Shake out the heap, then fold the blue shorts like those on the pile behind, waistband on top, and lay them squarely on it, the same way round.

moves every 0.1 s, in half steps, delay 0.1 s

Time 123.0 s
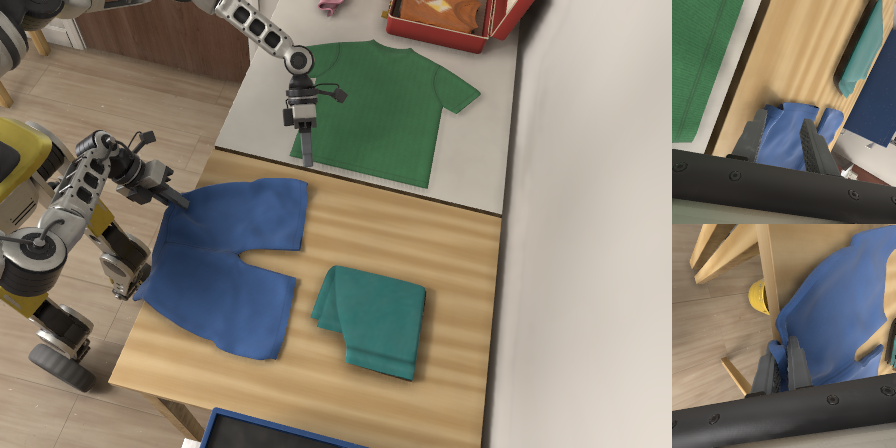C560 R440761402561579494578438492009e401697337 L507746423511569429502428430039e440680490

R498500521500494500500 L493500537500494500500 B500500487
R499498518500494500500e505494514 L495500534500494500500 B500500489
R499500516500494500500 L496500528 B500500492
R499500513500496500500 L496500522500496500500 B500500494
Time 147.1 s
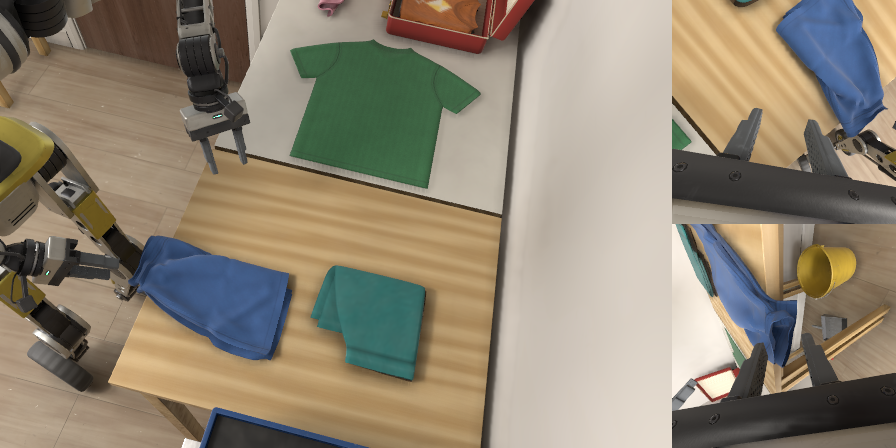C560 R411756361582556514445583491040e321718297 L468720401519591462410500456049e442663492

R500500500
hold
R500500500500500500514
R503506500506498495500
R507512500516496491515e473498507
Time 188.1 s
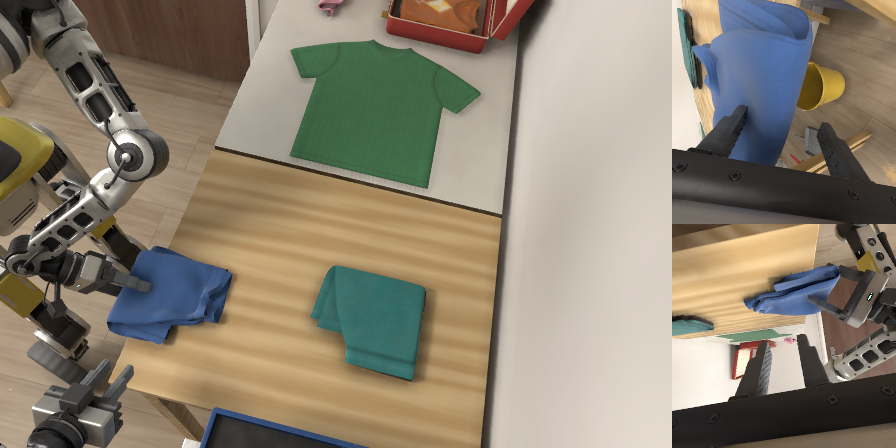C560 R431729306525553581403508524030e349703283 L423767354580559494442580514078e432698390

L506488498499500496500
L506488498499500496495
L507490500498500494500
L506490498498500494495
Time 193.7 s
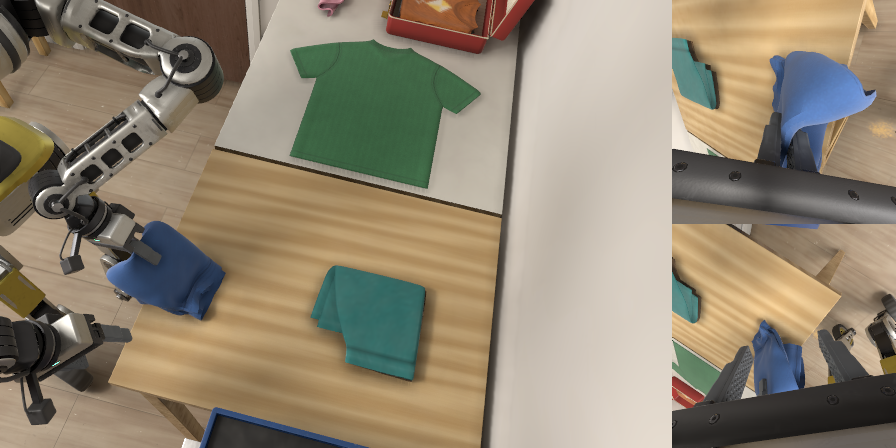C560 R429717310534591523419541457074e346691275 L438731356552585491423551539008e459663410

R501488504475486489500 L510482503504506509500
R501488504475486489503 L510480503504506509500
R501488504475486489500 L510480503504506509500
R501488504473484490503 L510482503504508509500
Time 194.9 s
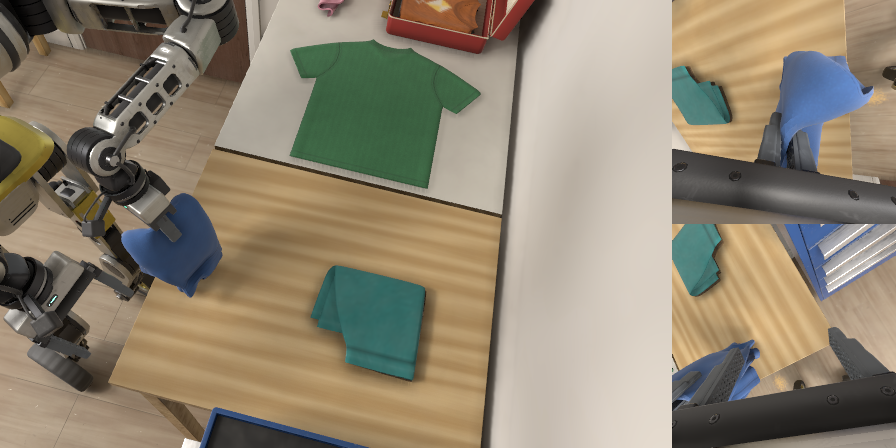C560 R431706318547588498454522414096e356685276 L450713361532595492432529568008e464650431

R511476532487474499500 L537458517510528507500
R511476529487474499503 L539456516509528506500
R511476529488474501500 L538456515509530506500
R511476529488476501504 L536456516512530506500
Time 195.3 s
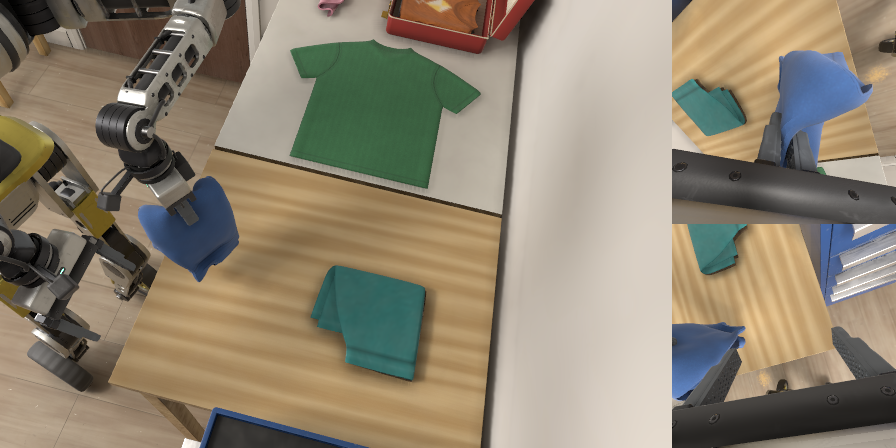C560 R434700325548588499472514405103e364682278 L459703364525597492448520583008e464646439

R511476529488476501500 L537458517512528506500
R511476529488474501503 L539456516510528507500
R510476530487474499500 L537456517510530507500
R510476527487476499500 L533460515509528506500
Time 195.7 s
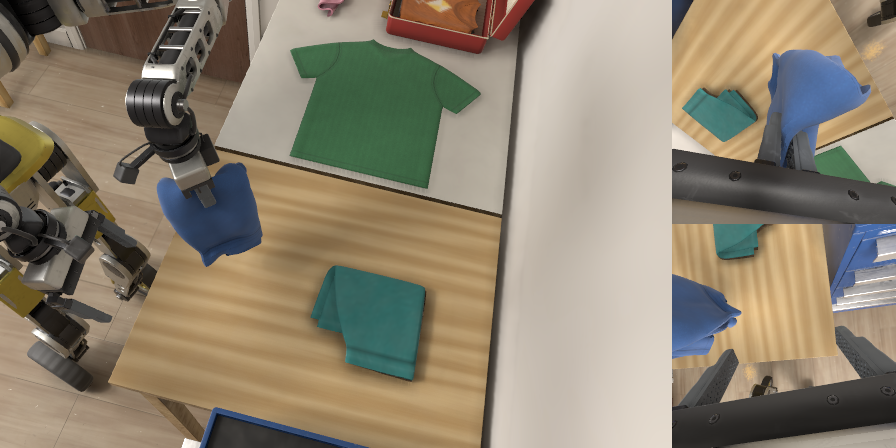C560 R436695331547588500491504401110e372678280 L467694368518598495466511593008e463644442

R506484515493486500500 L521474509505518504500
hold
hold
hold
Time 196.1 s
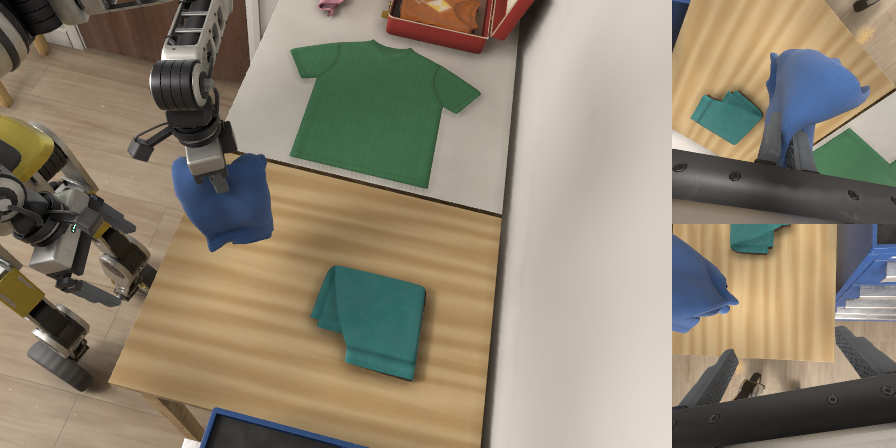C560 R437693334547588500500500400110e374676282 L471690369515599497476507597008e463643443

hold
hold
B508500500
B520500500
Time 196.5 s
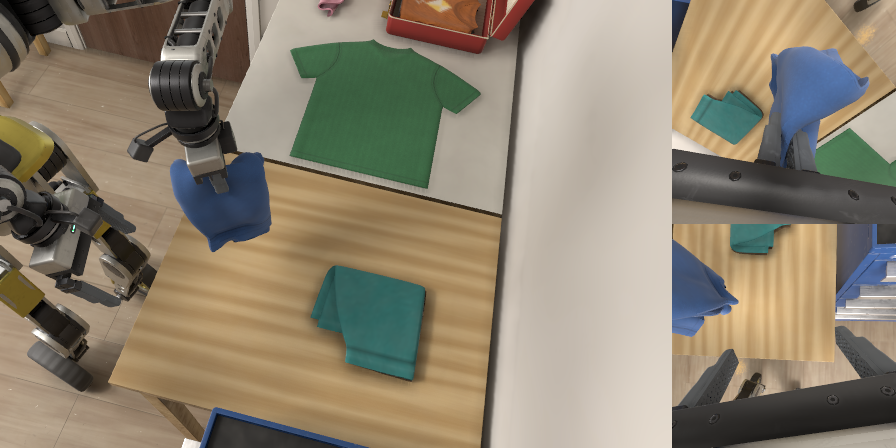C560 R437693334547588500499500400110e375676281 L471690369515599497476507597008e464643442

B529500500
B525500500
B512500500
hold
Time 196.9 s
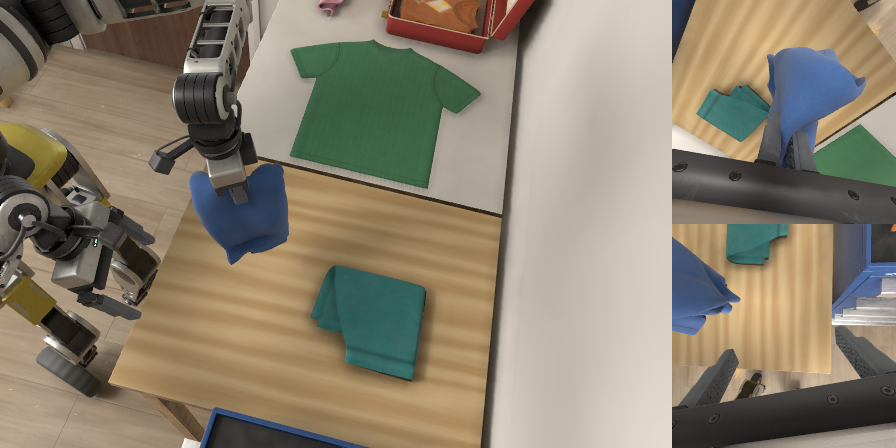C560 R447693328547588500499500400110e383676276 L481690364515599497476507597008e472643438

R494496505 B499500500
B501500500
B503500500
B505500500
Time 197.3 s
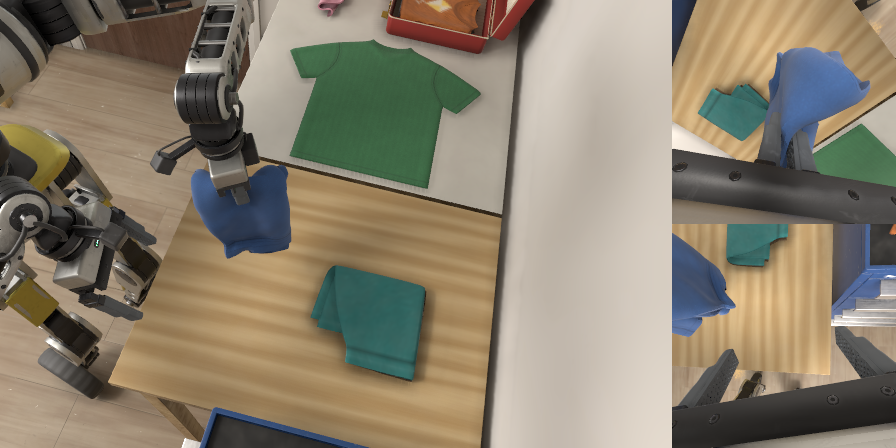C560 R447693329547588500499500400110e383676276 L480690364515599497476507597008e472643437

B506500500
B506500500
B507500500
B507500500
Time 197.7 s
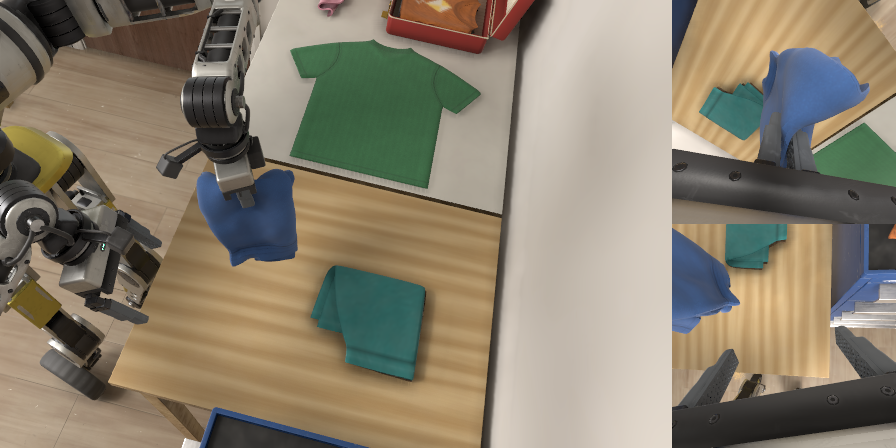C560 R449693327547588500499500400110e386676275 L482690363515599497476507597008e475643436

B508500500
B509500500
B509500500
B509500500
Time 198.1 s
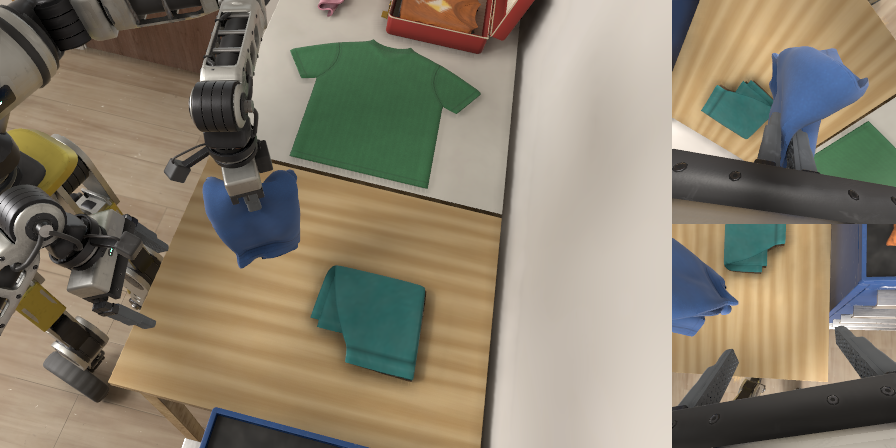C560 R452693326547588500499500400110e389676273 L485690361515599497476507597008e478643434

B510500500
B511500500
B511500500
B510500500
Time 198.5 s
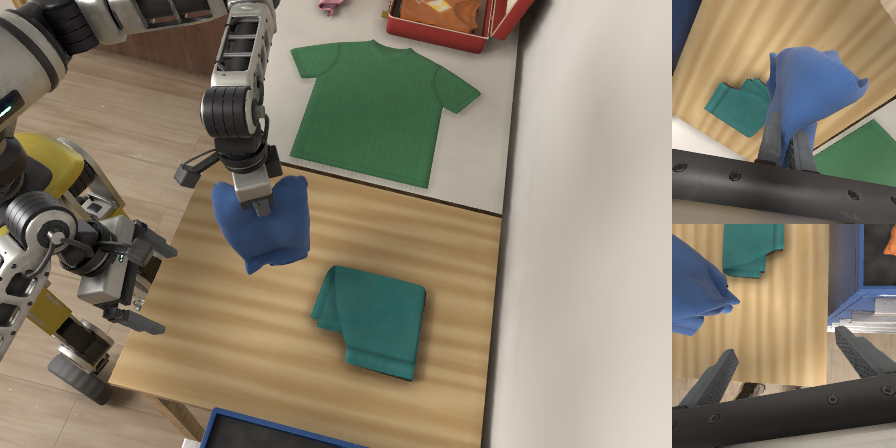C560 R456693323547588500499500400110e393676270 L489690359515599497476507597008e482643432

B510500501
B511500501
B511500500
B511500499
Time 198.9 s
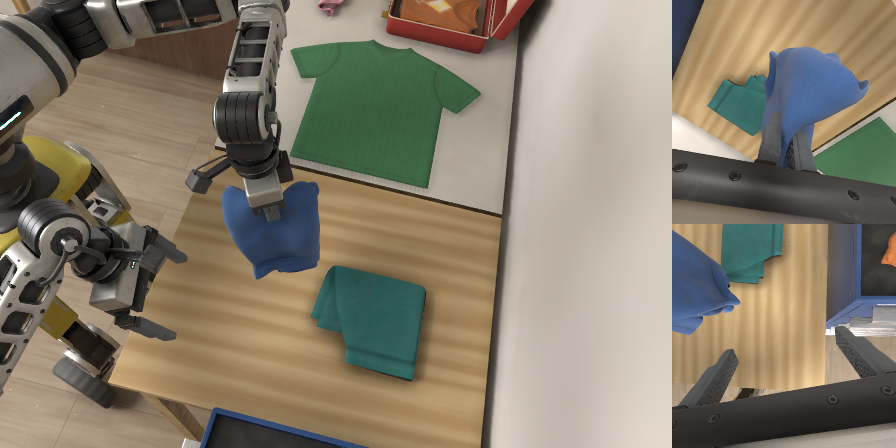C560 R460693321547588500500500400110e397676268 L493690356515599497476507597008e486643430

B510500500
B510500500
B509500500
B509500500
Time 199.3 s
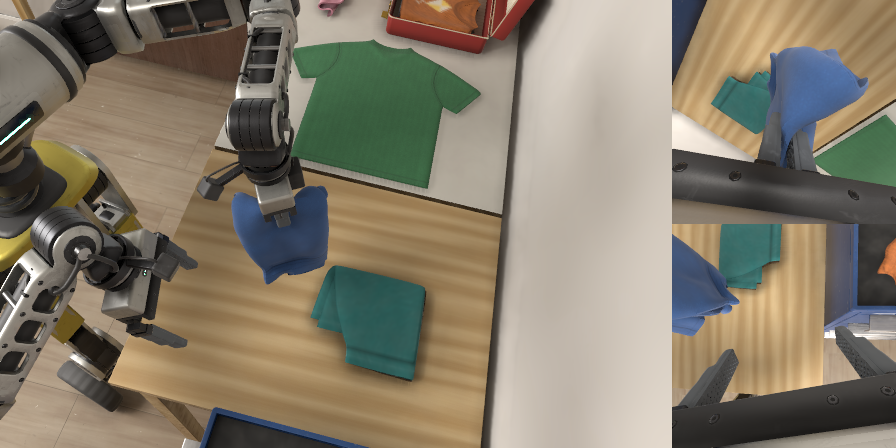C560 R463693319547588500499500400110e401676266 L497690354515599497476507597008e490643427

B508500500
B508500500
B507500500
B506500500
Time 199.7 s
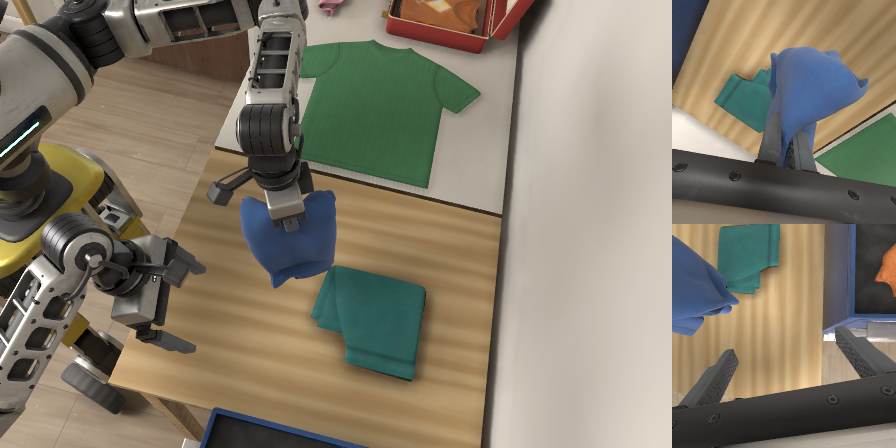C560 R467693317547588500499500400110e404676264 L500690352515599497476507597008e493643426

B505500500
B505500500
B504500500
B503500500
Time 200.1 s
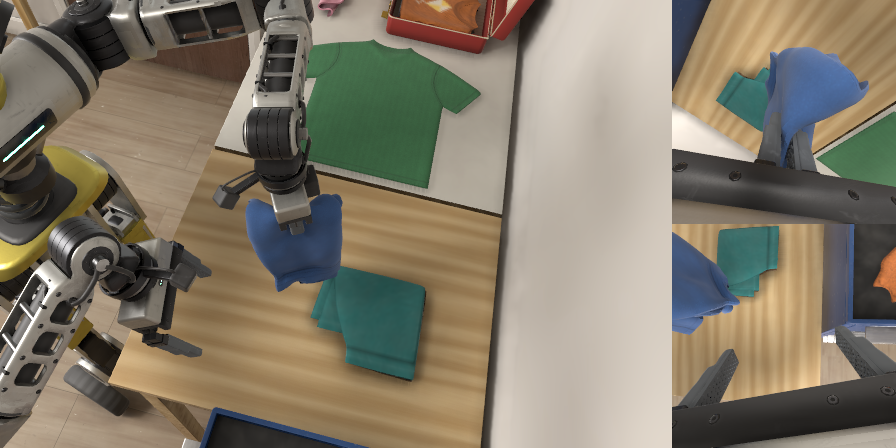C560 R468693316547588500499500400110e405676263 L502690351515599497476507597008e494643425

hold
hold
hold
hold
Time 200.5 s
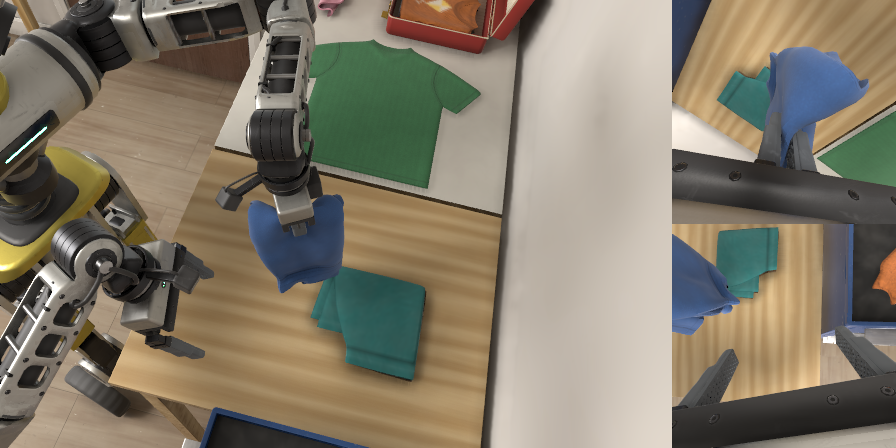C560 R469693316547588500499500400110e406676263 L502690351515599497476507597008e495643424

hold
hold
hold
hold
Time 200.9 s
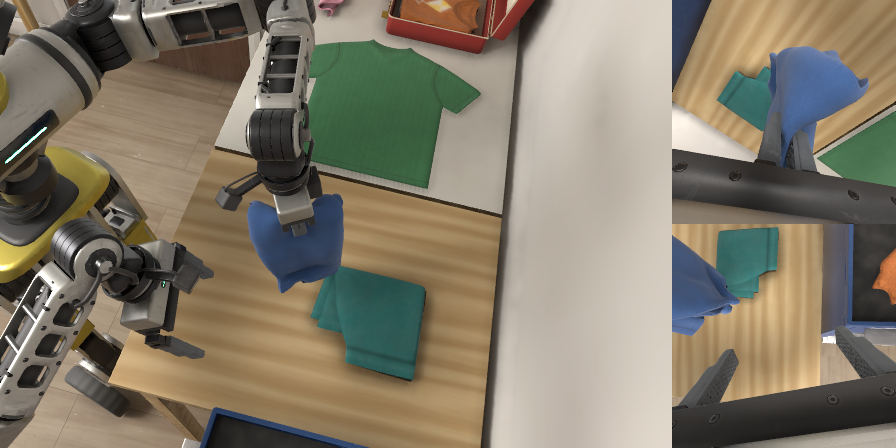C560 R469693316547588500499500400110e406676263 L502690351515599497476507597008e495643424

hold
hold
hold
hold
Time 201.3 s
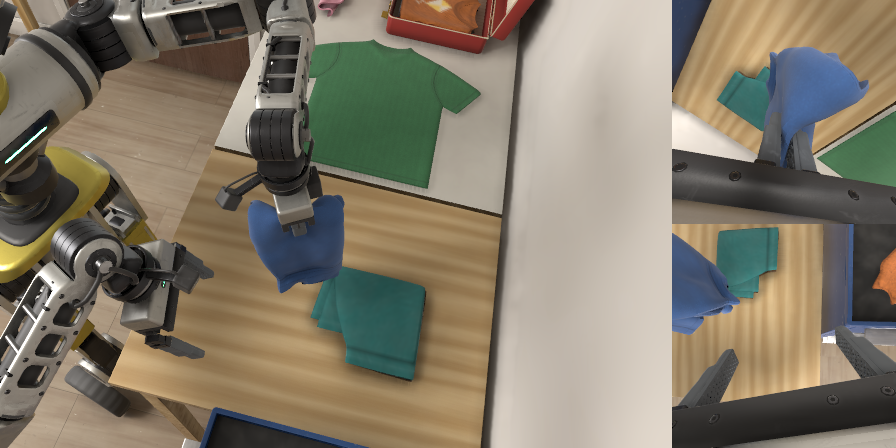C560 R469693316547588500499500400110e406676263 L502690351515599497476507597008e495643424

hold
hold
hold
hold
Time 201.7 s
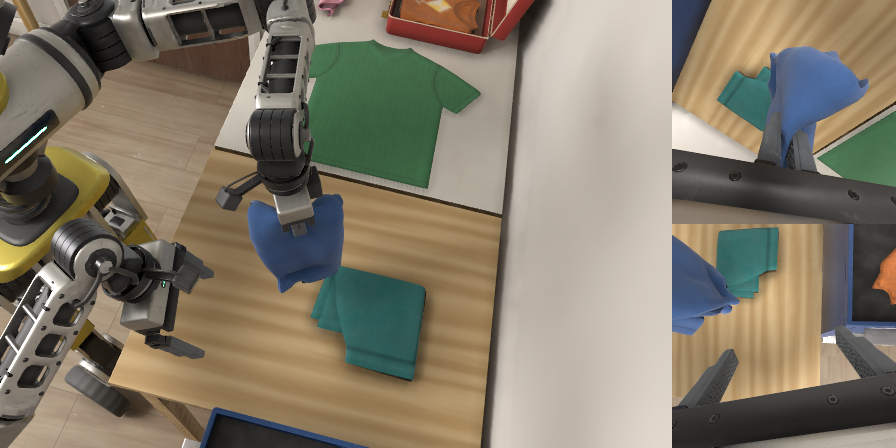C560 R469693316547588500499500400110e406676263 L502690351515599497476507597008e495643424

hold
hold
hold
hold
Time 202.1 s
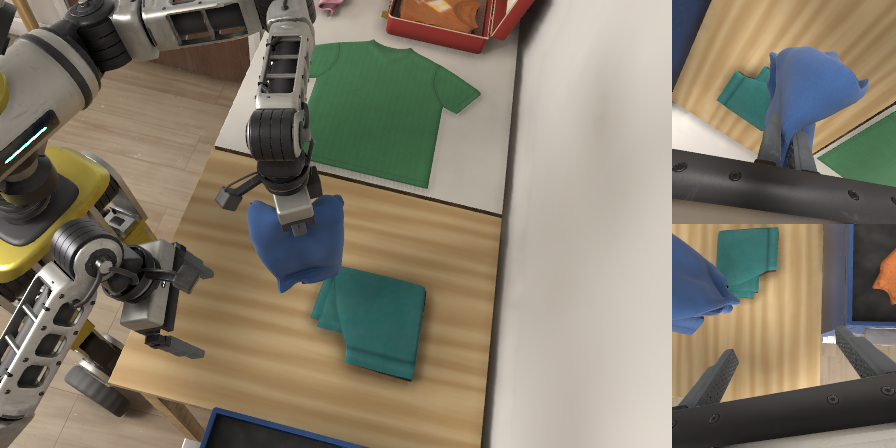C560 R469693316547588500499500400110e406676263 L502690351515599497476507597008e495643424

hold
hold
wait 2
R500506500e500506500 L500506500e500506500
R500520500e500520500 L500518500e500520500
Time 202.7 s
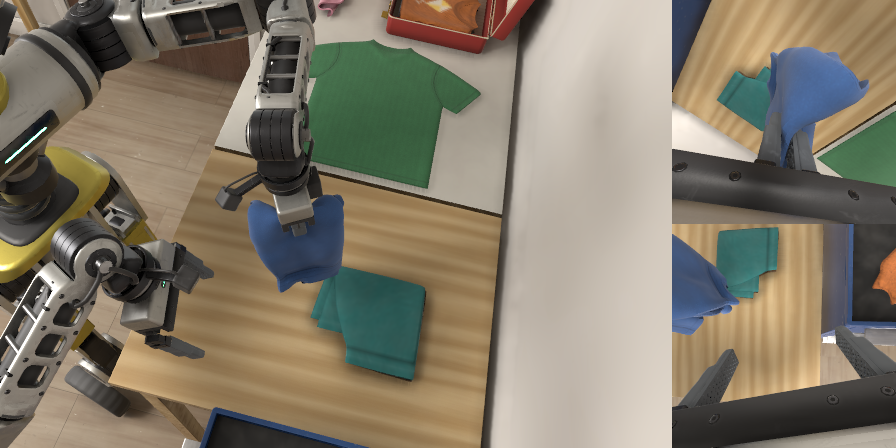C560 R469693316547588500499500400110e406677263 L502690351515599497476507597008e495643424

R500536500e500536500 L500536500e500534500
R500548500e497546500 L500548500e500544500
R500552500e497548500 L500550500e501546502
R500546500e497544500 L500544500e500544500
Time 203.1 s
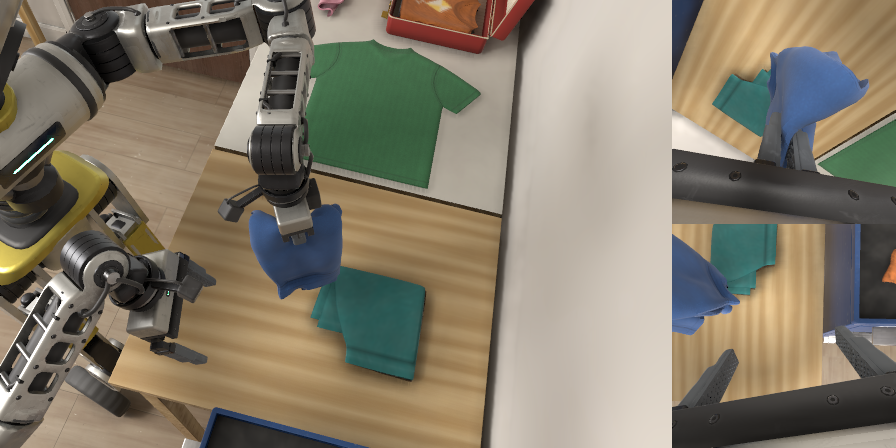C560 R469703316547588500499500400110e405686263 L502700351515599497476507597008e495652425

R500540500e500540500 L500540500e500540500
R500538500e500538500 L500538500e500540500
R500534500e502536499 L498532501e500536500
R500520500e504526499 L498520501e497526500
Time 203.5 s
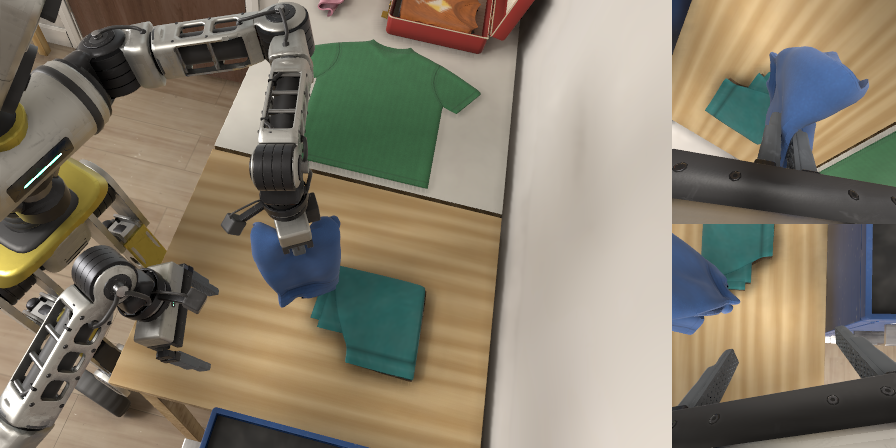C560 R469711316547588500500500400110e405694263 L502708351515599497476507597008e495661425

R500506500
hold
hold
hold
